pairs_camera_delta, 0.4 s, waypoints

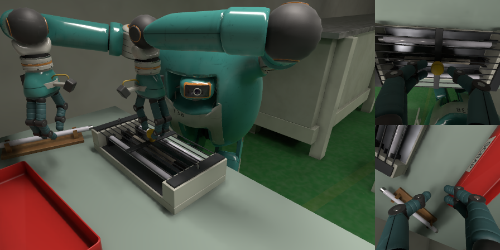R -326 10 626, -1 90 44, -16 43 -89, 25, tips 0 -22 145, 12 21 147, -12 21 147. L -93 9 662, -1 90 44, -69 -32 65, 38, tips 0 28 145, 12 -27 147, -12 -27 147. Base. Camera 406, 1 -90 -44

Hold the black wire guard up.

R: position x=+0 y=-1 z=+0 rotation rx=+0.2 ry=-0.5 rz=-0.2 grip=+1 thumb thumb_x=+0 thumb_y=+0 thumb_z=+0 index index_x=+0 index_y=+0 index_z=+0 middle middle_x=+0 middle_y=+0 middle_z=+0 | L: position x=+0 y=+11 z=+5 rotation rx=-0.4 ry=+0.3 rz=+0.3 grip=+1 thumb thumb_x=+0 thumb_y=+0 thumb_z=+0 index index_x=+0 index_y=+0 index_z=+0 middle middle_x=+0 middle_y=+0 middle_z=+0 | base forward=+0 left=+0 turn_left=+0.0
